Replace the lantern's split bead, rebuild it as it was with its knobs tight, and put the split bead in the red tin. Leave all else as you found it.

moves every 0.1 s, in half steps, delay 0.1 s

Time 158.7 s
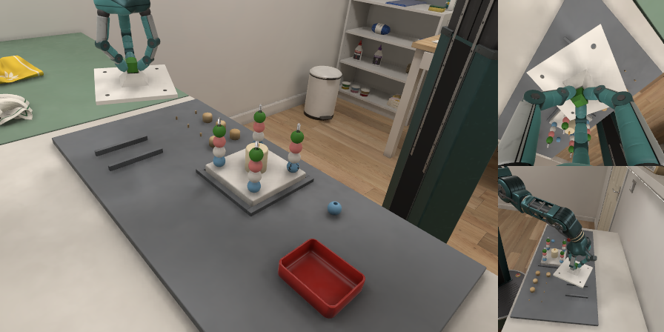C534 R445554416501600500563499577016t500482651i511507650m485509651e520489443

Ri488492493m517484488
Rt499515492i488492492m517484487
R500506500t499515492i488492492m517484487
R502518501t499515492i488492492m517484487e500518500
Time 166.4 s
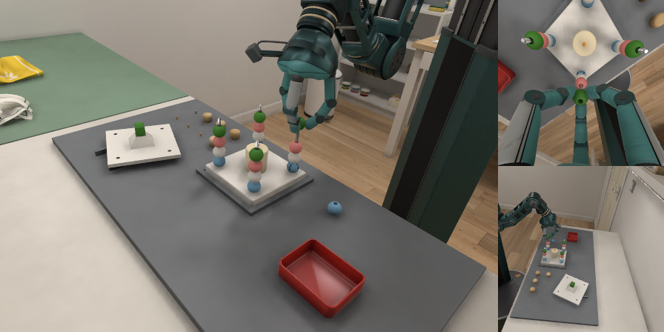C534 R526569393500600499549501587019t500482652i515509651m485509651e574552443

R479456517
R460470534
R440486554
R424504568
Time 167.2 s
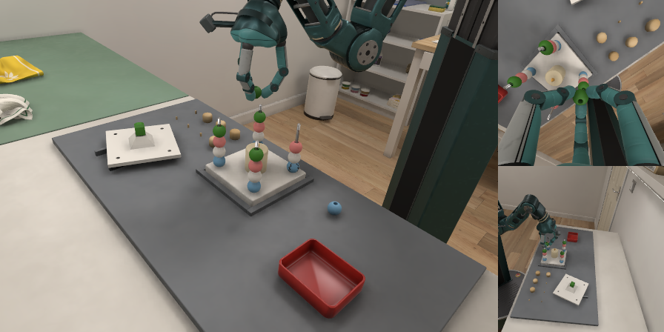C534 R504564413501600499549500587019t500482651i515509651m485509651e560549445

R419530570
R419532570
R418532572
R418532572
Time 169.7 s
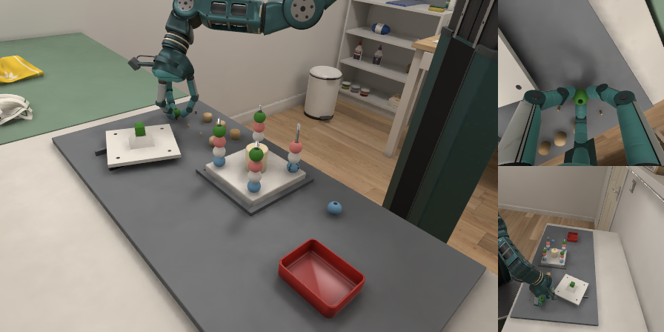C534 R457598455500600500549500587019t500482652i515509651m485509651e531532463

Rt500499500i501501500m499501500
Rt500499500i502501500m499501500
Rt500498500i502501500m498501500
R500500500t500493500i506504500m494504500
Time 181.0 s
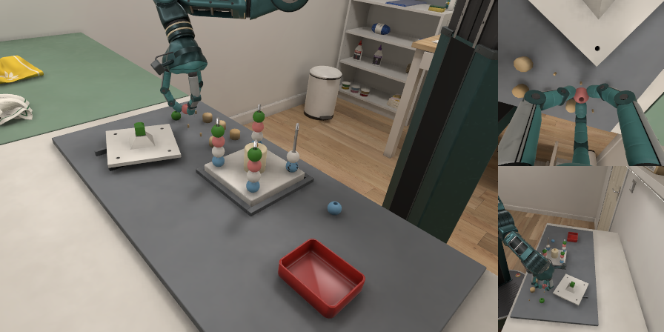C534 R466589444500600500446500584019t500482652i516509652m486508651e522522458

R502528501
R500532500499500502500m512495494
R500532500m512495494
R502528501t500508497i487493493m509496496
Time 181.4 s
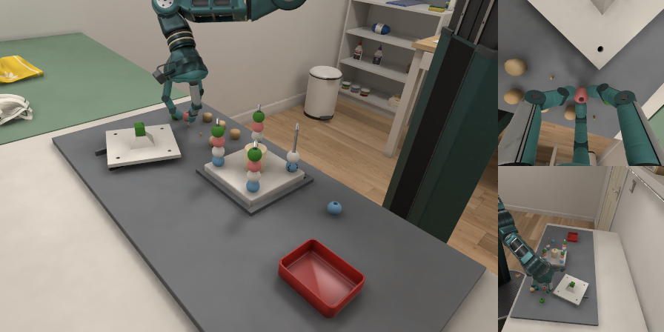C534 R467595444500600500446500584019t500482652i516509652m486508651e521522458

R499518502t500503499i495497498m503499499
R500512500t500499500i501500500m499500500
Ri501501500m499501500
Rt500498500i501501500m499501500
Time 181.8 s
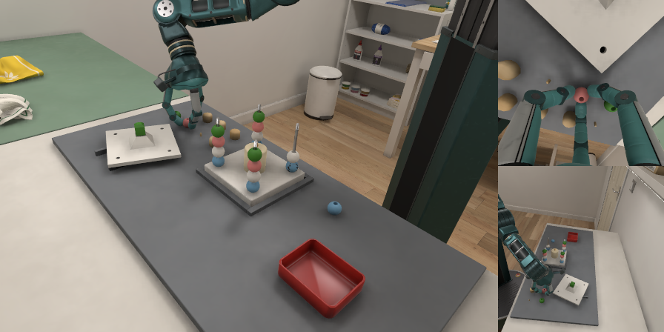C534 R467598444500600500446500584022t500481652i518510653m485509652e520519458

R500500500t500498500i501501500m498501500
Rt500494500i505503500m494503500
Rt500494500i506503500m493504500
hold
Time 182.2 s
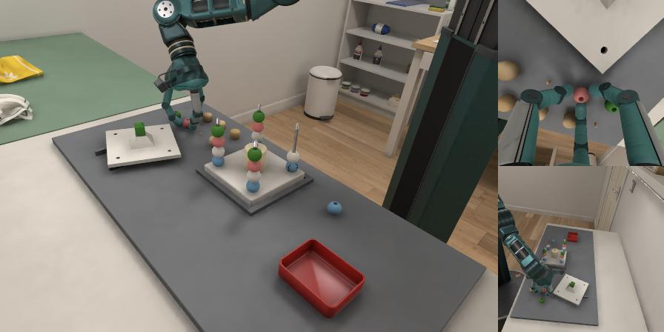C534 R467598444500600500446500584030t500476652i521512653m481511652e520519458

Rt500497501m496502501
R500496500
R500490500t500499500
R500482500501500498500
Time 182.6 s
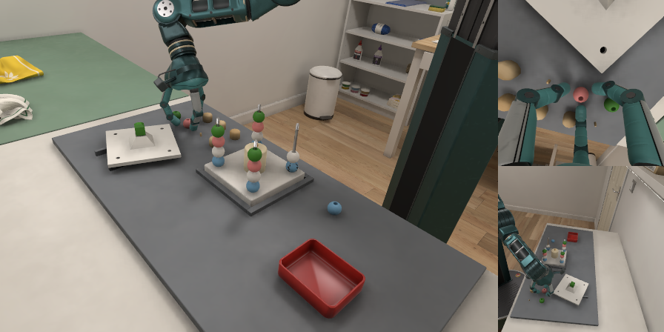C534 R467598444500600500446500584039t500472653i524514653m476514653e520520458

R500472500501502498500
R503456497500512500500
R510444493500526500500
R517440488500536500500
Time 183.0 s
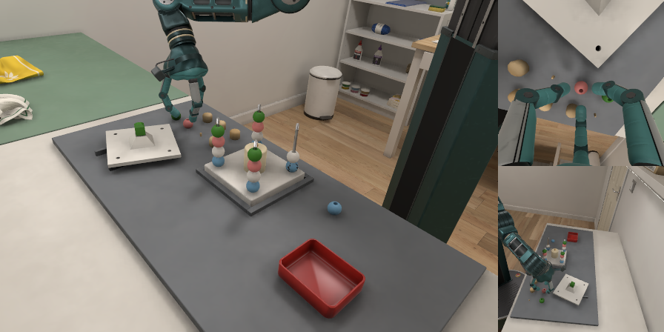C534 R467591444500600500450500587039t500472652i524514653m476514653e522523458

R524442481500538500500
R534448469500538500500
R545454461500538500500
R559460450500534500500
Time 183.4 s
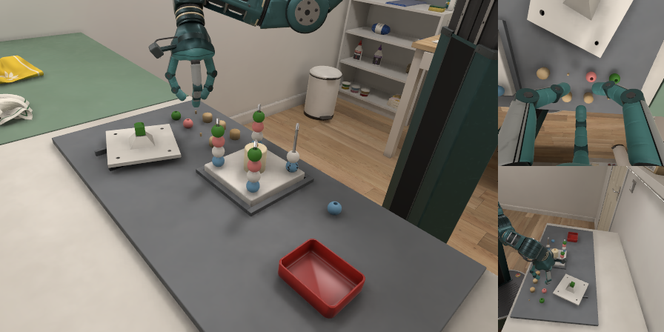C534 R472579439500600500475500597039t500472652i524514653m476514653e532533457

R573462439499530497500
R580464431499522497500
R584468429500516500500
R584470429500512500500
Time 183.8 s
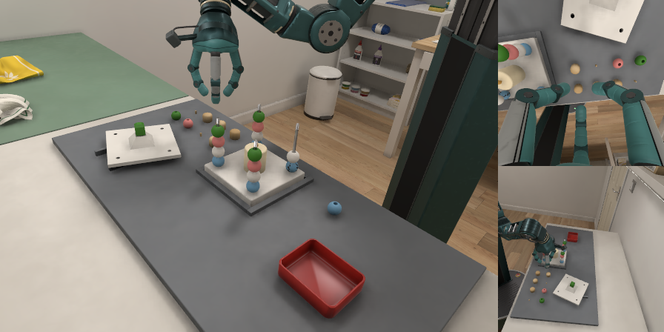C534 R487571426500600500494500600039t500472652i524514653m476514653e544541452

R584470429498510499500
R582470428499508497500
R584472429501506498500
R584476429501502498500
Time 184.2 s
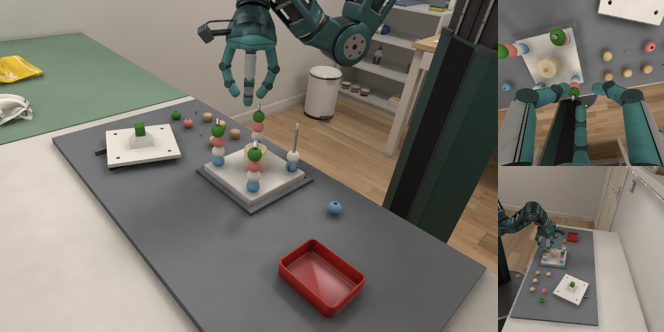C534 R505565411500600500501500600039t500472652i524514653m476514653e554546446

R581486430498496499500
R573512437498494499500
R561540449
R544570463500504500500
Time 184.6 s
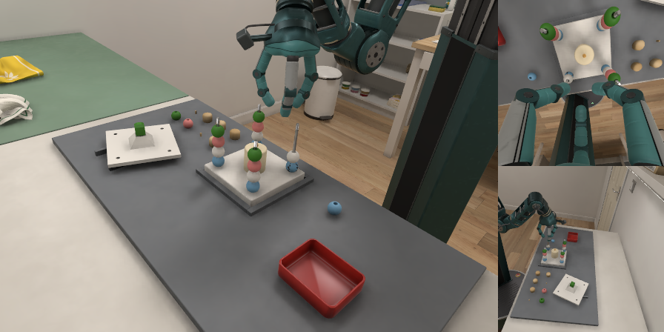C534 R521565397500600500499500600039t500472652i524514653m476514653e562549441

R529590476500510500500
R515588487498512499500
R506570496498510499500t500502500i498499500m502499500
R501544498t500507500i493496500m507496500
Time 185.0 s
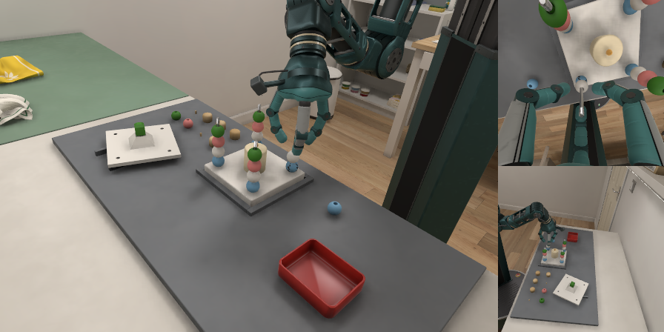C534 R526581393501600500505500600039t500472652i524514653m476514653e573552445

R500526500499502502500t500510500i491495500m505497500
R500516500t500505500i495497500m505497500
R500512500t500505500i496497500m505497500
Rt500503498i494497497m506496497
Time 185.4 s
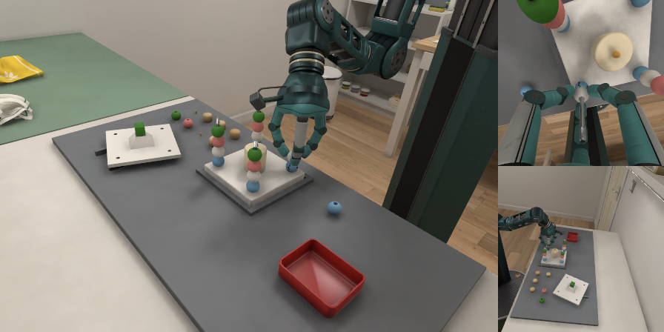C534 R526587393500600500507500600024t500480652i518510653m482510653e576553447

R500502500t500508496i488493494m511494494
Rt500510495i485491491m513493492
Rt500510495i485491491m513493493
hold
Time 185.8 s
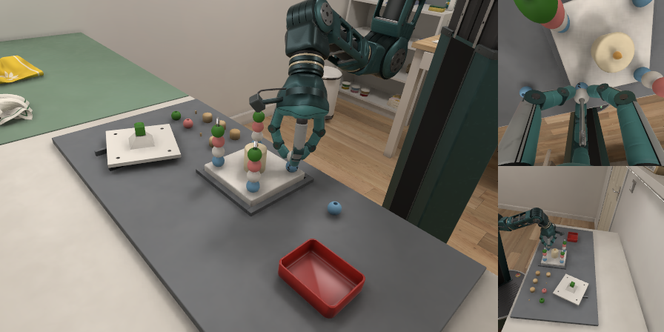C534 R526587393500600500507500600019t500482651i516509652m485509651e576553447

hold
R500490500
R500480500
R500462500
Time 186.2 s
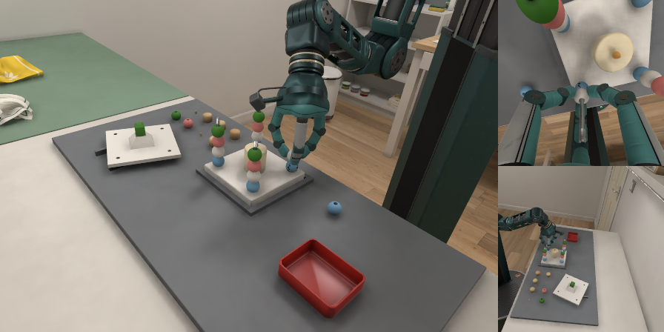C534 R526586393500600500507500600019t500482651i516509652m485509651e576553447

R500448500
R500434500
R500428500501500498500
R500430500
